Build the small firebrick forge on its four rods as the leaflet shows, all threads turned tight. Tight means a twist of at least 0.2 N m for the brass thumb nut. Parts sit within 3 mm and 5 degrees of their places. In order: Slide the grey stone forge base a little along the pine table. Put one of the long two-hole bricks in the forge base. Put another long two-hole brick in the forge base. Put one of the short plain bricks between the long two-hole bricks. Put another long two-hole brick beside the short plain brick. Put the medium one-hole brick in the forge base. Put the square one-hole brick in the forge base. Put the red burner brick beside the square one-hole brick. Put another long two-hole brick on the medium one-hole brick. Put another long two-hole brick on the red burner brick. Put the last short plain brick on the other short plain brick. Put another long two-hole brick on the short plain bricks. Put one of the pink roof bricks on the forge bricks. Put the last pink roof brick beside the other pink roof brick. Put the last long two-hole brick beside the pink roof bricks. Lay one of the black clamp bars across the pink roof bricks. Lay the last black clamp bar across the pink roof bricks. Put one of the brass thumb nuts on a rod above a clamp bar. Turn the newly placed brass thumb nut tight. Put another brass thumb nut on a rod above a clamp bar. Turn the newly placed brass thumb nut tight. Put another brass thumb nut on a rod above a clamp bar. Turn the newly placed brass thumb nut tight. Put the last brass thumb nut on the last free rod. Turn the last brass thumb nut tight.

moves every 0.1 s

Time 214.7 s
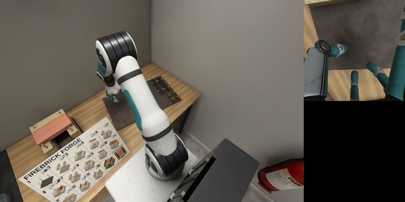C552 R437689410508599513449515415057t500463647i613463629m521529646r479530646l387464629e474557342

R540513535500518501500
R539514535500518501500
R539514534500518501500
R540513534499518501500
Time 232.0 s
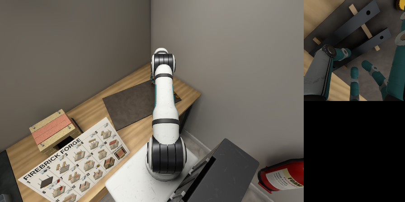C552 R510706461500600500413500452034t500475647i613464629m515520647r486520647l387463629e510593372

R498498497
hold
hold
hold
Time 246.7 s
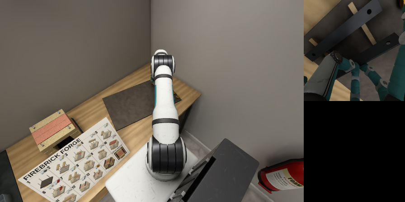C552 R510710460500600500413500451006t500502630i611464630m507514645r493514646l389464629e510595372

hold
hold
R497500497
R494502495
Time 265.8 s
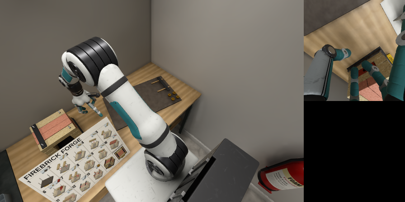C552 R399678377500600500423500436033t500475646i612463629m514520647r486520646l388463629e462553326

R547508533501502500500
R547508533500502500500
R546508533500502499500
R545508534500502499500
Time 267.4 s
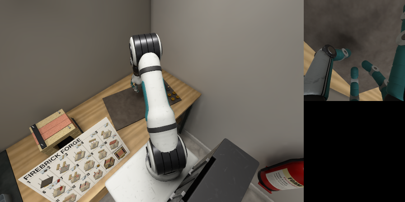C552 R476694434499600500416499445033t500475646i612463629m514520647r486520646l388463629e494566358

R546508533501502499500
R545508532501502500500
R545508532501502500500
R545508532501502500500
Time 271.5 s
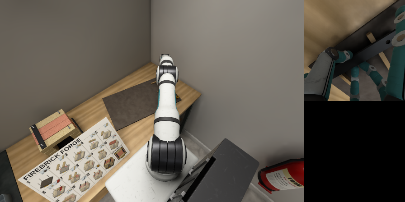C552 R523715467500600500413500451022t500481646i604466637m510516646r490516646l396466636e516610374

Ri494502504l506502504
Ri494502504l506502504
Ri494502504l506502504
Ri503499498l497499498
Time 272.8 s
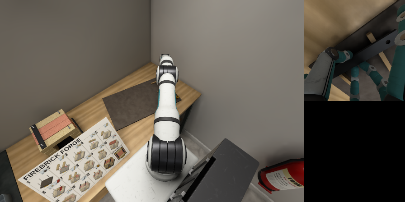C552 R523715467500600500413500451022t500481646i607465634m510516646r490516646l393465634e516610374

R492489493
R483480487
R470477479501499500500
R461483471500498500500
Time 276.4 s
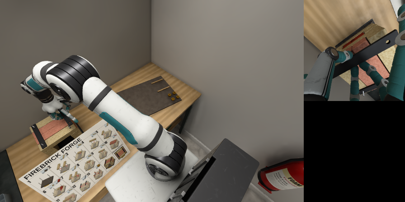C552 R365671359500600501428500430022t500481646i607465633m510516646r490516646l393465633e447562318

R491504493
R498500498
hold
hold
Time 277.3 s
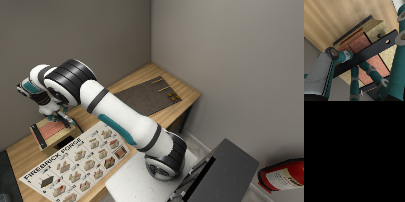C552 R363673357500600500429501430022t500481646i607465633m510516646r490516646l393465633e446564318

hold
hold
R502504499
R502510499
R502511499
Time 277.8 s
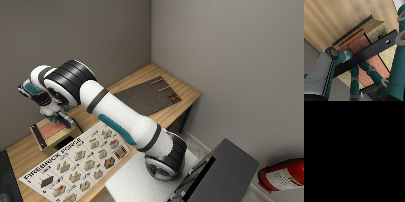C552 R363674357500600500429501430022t500481646i607465633m510516646r490516646l393465633e445565318

R502508500
R502504500
hold
hold
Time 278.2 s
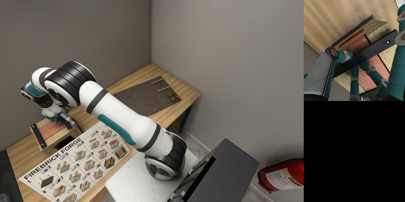C552 R363678357500600500429501430022t500481646i607465633m510516646r490516646l393465633e444566318

R501502500
R501506500
R502505500
hold
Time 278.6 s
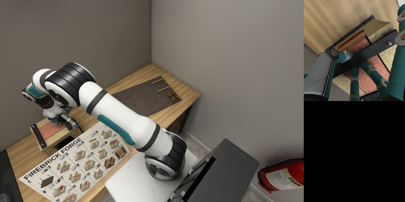C552 R363680357501600500429501430022t500481646i607465633m510516646r490516646l393465633e444567319

hold
hold
R501499500t500510495i503499497m496492496r504492496l496499497
Rt500503499i501500499m499497499r501497499l499500499
Rt500499500i499500500m500501500r500501500l501500500
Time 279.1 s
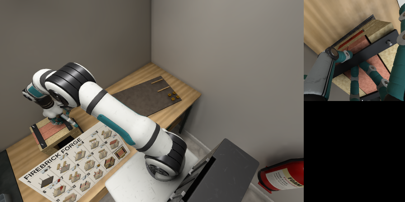C552 R363680357500600500429501430023t500480647i608464632m510516646r489516646l391464632e444567319

Rm500501500
Rt500500499i499500501m501501499r499501499l501500501
Rt500499500m502501500
Rt500497500m503503500r497503500
Rt500497500i502500499l498500499
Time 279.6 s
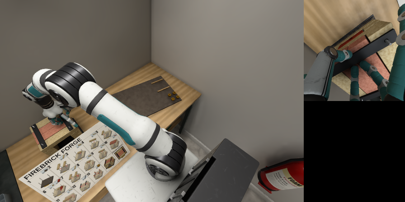C552 R363680357500600500429501430027t500478646i607465633m512518646r488517645l393465633e444567319

Rt500497500i503499498m502502500l496499497
Ri503499498r498501501l496499497
Ri503499498m501501501l497499497
Ri503500498r499501501
Rl498500499
Rm501500500
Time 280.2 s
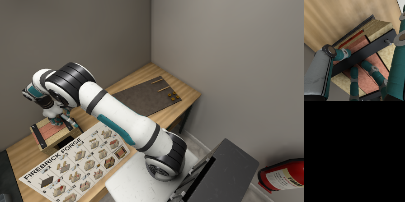C552 R363680357500600500429501430033t500475646i613463629m514520647r486520647l388463630e444567319

hold
R502497500
R502489500
R501481500
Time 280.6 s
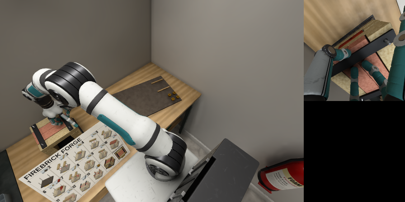C552 R363679357500600500429501430034t500475646i613464629m515520647r486520647l387464629e444566319

R501485500
hold
hold
Rt500499500
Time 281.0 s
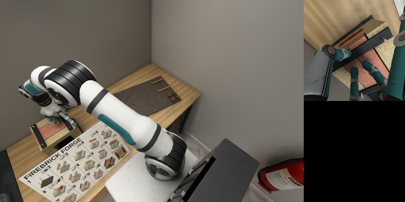C552 R363675357500600500429501430034t500475646i613464629m515520647r486520647l387464629e445565318

Rt500490504i496501503m505508503r494508503l504501503
R502498500t500470507i488504510m518525506r482525506l512504510
Rt500453504i479506514m530541503r470541503l521507514
Rt500447497i477507514m532544497r468544497l521507512
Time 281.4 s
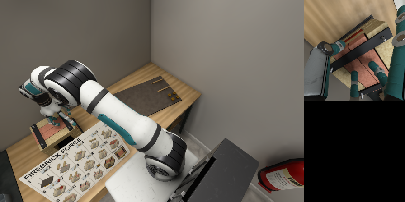C552 R363675357500600500429501430087t500448653i603467637m530541653r470541653l400468640e445565318

Rt500463494m523531494r477531494
Rt500480494l507502502
Rt500493497r495506497
hold
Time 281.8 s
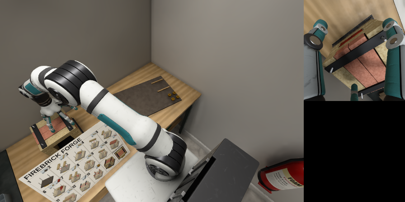C552 R363675357500600500429501430158t500410647i587472646m552572647r448572647l414472647e445565318

hold
R506486502500499501500t500506500i498501500m499499500r501499500l502500500
R514476505t500510500i494502500m497496500r503496500l505501500
R529481512500499500500t500512500i492503500m495494500r505493500l508503500
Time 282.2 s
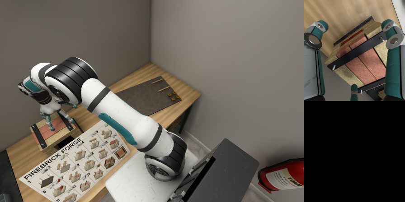C552 R365672358500600501429500429158t500413647i585473647m552571647r448572647l416472647e448561318

R542495518t500510500i490503500m494492500r506492500l509503500
R549505522500499500500t500507500i490503499m494492499r506492499l510503499
R550508522500498500500t500505500i490503499m494492499r506492499l510503499
R550509522t500504500i490503500m494492500r506491500l510503500
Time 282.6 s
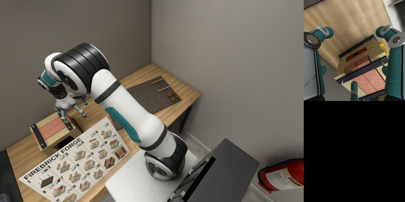C552 R384671367500600500431500428132t500426647i571477646m544560647r456560646l429477647e457553320

R550509522500499500500t500504500i490503500m494492500r507491500l510503500
R550510522500498500500t500506500i489503500m494491500r507491500l511504500
R550510522t500507500i489504500m493491500r507491500l511504500
R549510522500499499500t500508500i489504500m493491500r507491500l511504500
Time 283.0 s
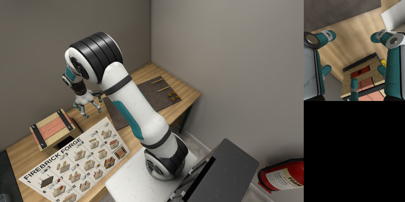C552 R405676376499600500432500426111t500433647i558481646m536550647r464550646l441481646e466549325

R549510521500499499500t500508500i489504500m493491500r507490500l511504500
R549509521500498500500t500508500i489504500m493490500r507490500l511504500
R550509522t500508500i489504500m493490500r507490500l511504500
R550510522500499499500t500509500i489504500m493490500r507490500l511503500
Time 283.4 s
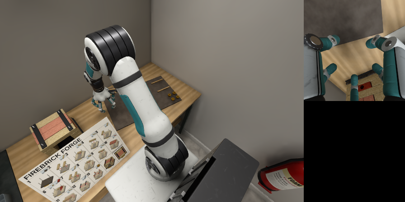C552 R425680385499600500434499425086t500443647i546485646m528539647r472538646l454485647e474547329

R550510522500498499500t500510500i489503500m493490500r507490500l512503500
R549510522t500511500i489503500m493490500r507491500l512503500
R549510521501499500500t500511500i489503500m493490500r507491500l511504500
R549509521501499500500t500511500i489504500m493491500r506492500l511504500
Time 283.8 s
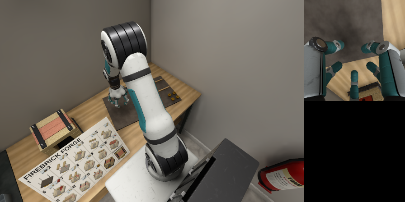C552 R446685395500600500435500424059t500456647i533489647m520528647r480528647l467489647e482547335

R550510521500498500500t500511500i495502500m497495500r503496500l505502500
R549510522t500511500i495502500m497496500r502496500l504501500
R549510522500499499500t500511500l502501500
R549509521501499499500t500507497i488504495m492489495r507490495l513504495
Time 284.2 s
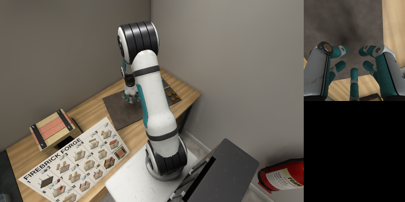C552 R467689404499600499437499422041t500469647i526492647m516522647r484522647l474491647e490549342

R549510521501498499500t500501500i499500500m500499500r501499500l501500500
R549510521t500502500
R548510521500499500500t500506498i494502497m497496497r504495497l505502497
R548510521500499500500t500500501i502499501m501503501r499502501l497499501
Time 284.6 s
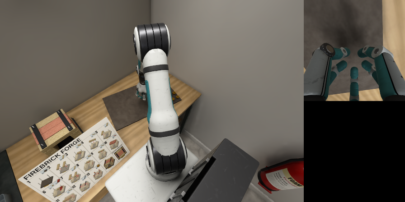C552 R488694413500600500439499421033t500474646i523493646m514519646r486519646l477492646e499553349

R549509521501498500500t500501500i499500500m500500499r501500500l501500500
R549509521t500498501i506498502m503505502r497505502l495498502
R549509521500499499500r498503501l497499501
R548510521500498499500t500500501i503499501
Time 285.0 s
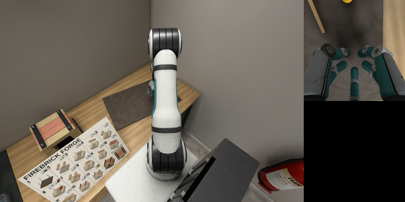C552 R509699423500600500440499420035t500474646i524492646m515521646r486520646l476492646e509560355

R548510521
R548510521501499500500
R546510520501499500500
R535511515
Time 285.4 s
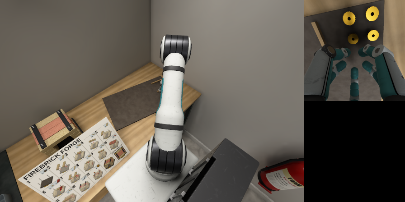C552 R529703432499600500442499418036t500474647i526492647m515521646r485521646l475492646e520568361

R523512509500499499500
R511508503
R503502500
hold
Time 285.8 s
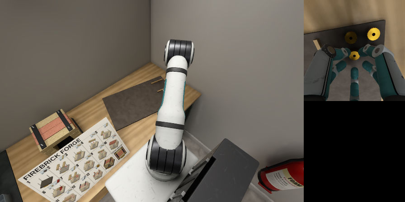C552 R535707434500600499443499418036t500474647i526492647m515521646r485521646l475492646e523573363

hold
hold
hold
R499499498
R498498498
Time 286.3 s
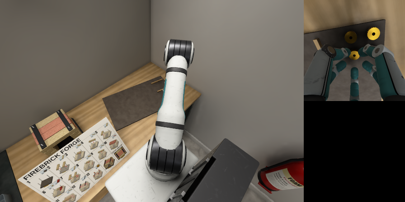C552 R535707434500600500443500418036t500474647i526492647m515521646r485521646l475492646e523573363

R498498498
hold
hold
hold
R500508499
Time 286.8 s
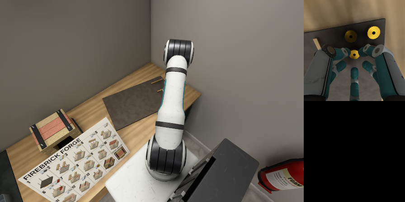C552 R534707434500600500443500418036t500474647i526492647m515521646r485521646l475492646e522573363

R500517499
R500520498
R500516498
R500509499
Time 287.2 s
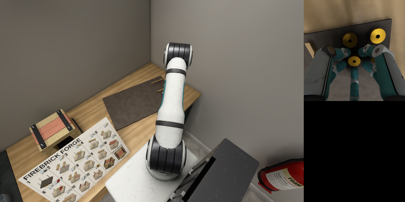C552 R534715434500600500443500418036t500474647i526492647m515521646r485521646l475492646e523578365

R500502499
hold
hold
Rt500503499i498501500m499499500r500499500l501501500
Rt500506499i495502500m497496500r502496500l505502500
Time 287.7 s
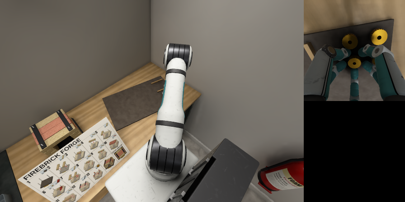C552 R535716434500600500443500418035t500475647i525492647m515521646r485521646l475492647e523578366

Rt500506500i495502500m495493500r504493500
Ri495502500m497496500r503496500l505501500
Rt500504500i495502500m497496500r503496500l505502500
Rt500504500i495501500m498497500r503497500l505502500
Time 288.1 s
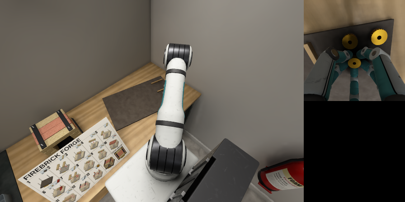C552 R535716434500600500443500418024t500480647i520494647m512517647r488516647l480494647e523578366

Rt500504498i495501497m497495497r504495497l505502497
Rt500508495i489503493m493490493r507490493l510503493
Rt500511493i485505490m490486490r510487490l514504490
Rl514504492
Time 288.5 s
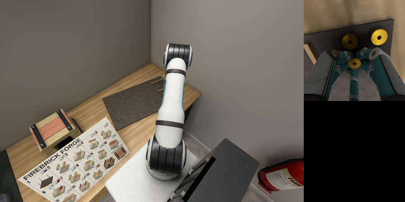C552 R534716434500600500443500418020t500482646i518494646m511515646r489514646l482495645e523578366

Rm491488492
hold
hold
R491489496500498500500
R481480492500496500500
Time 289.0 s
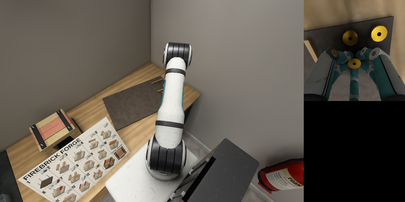C552 R532713433500600500445500417020t500482646i518494646m511515646r489514646l482495645e522577365

R466479487501492500500
R455484483500489500500
R449487481500488500500
R449488481500489500500
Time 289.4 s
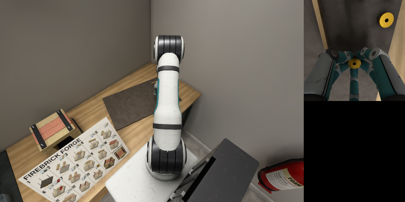C552 R513707427500600500458500409020t500482646i518494646m511515646r489514646l482495645e513568361

R449487481500489501500m490488492l514502493
R449487481500488501500
R449487480500488500500
R449487480500488500500
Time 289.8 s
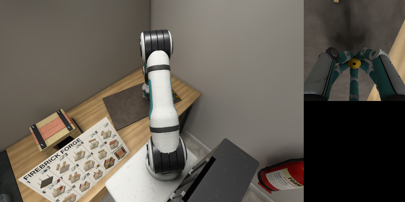C552 R491702419501600501474501403020t500482646i518494646m510515646r489514646l482494645e501561356

R449487481500488500500
R449487482499488501500
R449488481499488501500
R449488481500488501500
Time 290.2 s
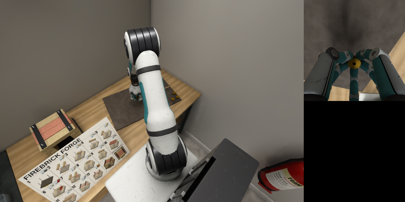C552 R469697411500600500492500400020t500482646i518494646m510515646r489514646l482494645e491556350

R450487481500489500500
R450487482500489500500
R449488482500488501500
R449488482500488501500r511490492
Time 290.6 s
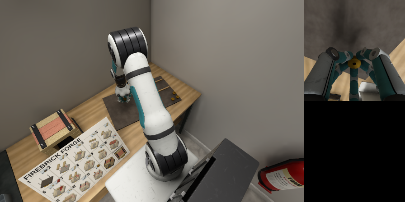C552 R447692404500600501510501400020t500482646i518494646m510515646r489514646l482494645e481554343

R450487482500488500500
R450487482499488500500
R450487482499488501500
R450487481500489501500
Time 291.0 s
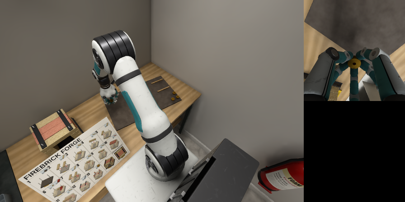C552 R428687397500600500525500403020t500482646i518494646m510515646r489514646l482494645e472554338

R450487481500489501500
R450488482500488500500
R450488482500488500500
R450488482500488501500
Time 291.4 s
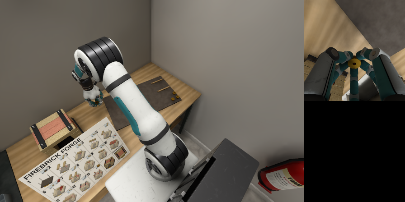C552 R403682389501600501543500410020t500482646i518494646m510515646r489514646l482494645e463557333

R450487482500488501500
R451488482499488501500
R450487483499489501500
R450487483500489500500i486504492m491488491l513503493
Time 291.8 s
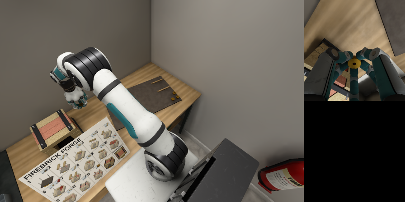C552 R384677382500600500557500418020t500482646i518494646m510515646r489514646l482494645e454562329

R450487482500488500500
R451488482500488501500
R451488482500488501500
R453489483500489501500
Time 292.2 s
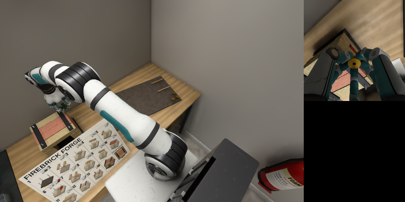C552 R362672375500600500570500429020t500482646i518494646m510514645r489514646l482494645e444572326

R463496486500491501500
R476503491500494501500
R490504496
R498500499
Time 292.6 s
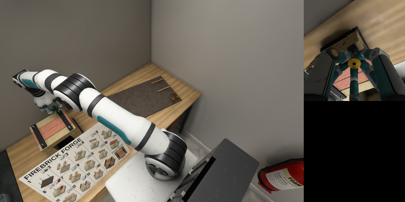C552 R350673370500600500577500436020t500482646i518494646m510514645r489514646l482494645e438582325

hold
hold
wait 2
R503499501
hold
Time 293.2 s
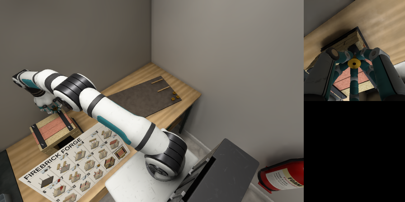C552 R350673370500600500577500436020t500482646i518494646m510514645r489514646l482494645e438582325

hold
hold
R502501500
R502503500
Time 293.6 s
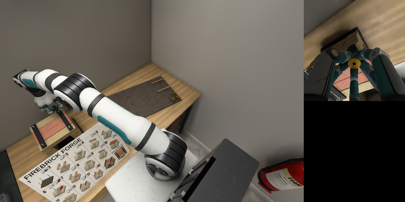C552 R350673371500600500577500436020t500482646i518494646m510514645r489514646l482494645e438582325

R503504500
R502504500
R502502500
hold
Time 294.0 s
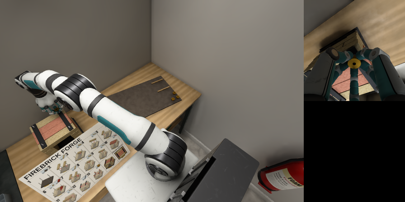C552 R351675371500600500577500436020t500482646i518494646m510514645r489514646l482494645e438583325

hold
R502502500
R502504500
R502505500
R501504500
